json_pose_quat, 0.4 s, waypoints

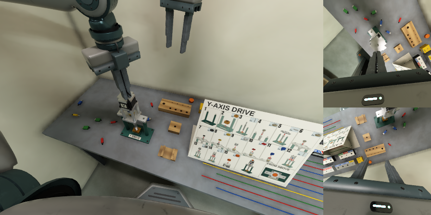R 625 32 1187, -1 0 -100, 57 82 0, 60. L 411 179 1107, -1 0 -100, 77 -64 0, 3. Base. Head 9 50. Camera 132 13 1398, 63 10 -77, 15 -99 0
{"right": {"position": [0.625, 0.032, 1.187], "rotation": [0.004, -0.299, -0.954, -0.001], "gripper": 0.060}, "left": {"position": [0.411, 0.179, 1.107], "rotation": [0.000, -0.904, -0.427, 0.003], "gripper": 0.003}, "base": [0.000, 0.000, 0.000], "head": [0.151, 0.872]}

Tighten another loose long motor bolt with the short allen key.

{"left": {"position": [0.410, 0.180, 1.102], "gripper": 0.000}, "head": [0.151, 0.870]}
